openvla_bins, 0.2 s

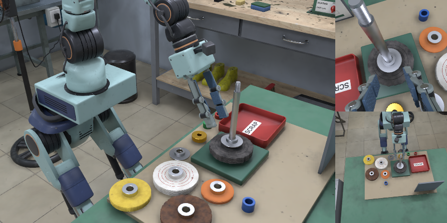R 121 8 937, 40 90 18, -63 41 -66, 46. Base. Camera 630, 0 -85 -53

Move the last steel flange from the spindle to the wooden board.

137 135 124 128 128 129 73 128 128 128
